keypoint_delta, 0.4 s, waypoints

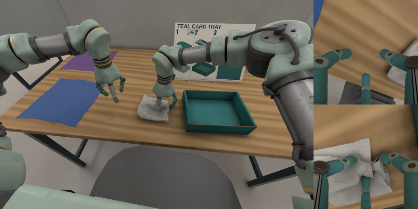R 30 461 396, 0 100 -2, 51 -2 -86, 50, tips 0 -30 146, 33 19 147, -27 15 146. L -188 389 399, 0 100 0, 61 0 79, 60, tips 0 38 147, 33 -19 147, -33 -19 147. Base. Head 9 49. Camera 1278, 0 75 66, 100 0 0

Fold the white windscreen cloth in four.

R500502500494500511506499490t500490501i500500500m493504501 L500500500497501497503500504t500500500i500500500m500500500 B500500500 E501500
